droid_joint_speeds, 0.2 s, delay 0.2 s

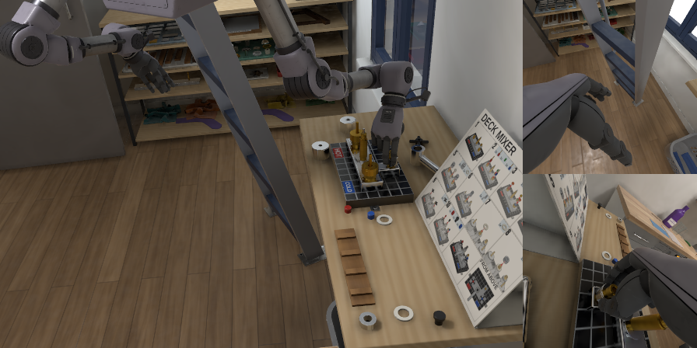R joints 7 15 68 3 -111 160, 301 -453 87, 0 0 -100, -97 -24 0, 24, tips 15 26 124, 22 65 125, 5 66 125, -12 42 56, -28 39 51. L joints -61 5 139 3 -49 58, 158 250 219, 9 -53 -84, -70 -63 33, 96, tips 15 12 123, 26 -105 124, 5 -106 125, -16 -106 122, -40 -102 103. Torso joints 734. Base. Camera -828 -941 867, 63 54 -56, 60 -80 -10

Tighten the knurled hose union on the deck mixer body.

[-0.04, -0.03, 0.04, -0.14, 0.04, -0.18, 0.75, -0.005, -0.057, 0.006, 0.000, 0.030, 0.005, 0.000, 0.030, 0.010, 0.000, 0.000, 0.006, -0.001, -0.006, 0.006, 0.00, 0.00, 0.00, 0.00, 0.00, 0.00, 0.00, 0.000, 0.000, 0.000, 0.000, 0.000, 0.000, 0.000, 0.000, 0.000, 0.000, 0.000, 0.000, 0.000, 0.000, 0.000, 0.000, 0.000, 0.000, 0.00]
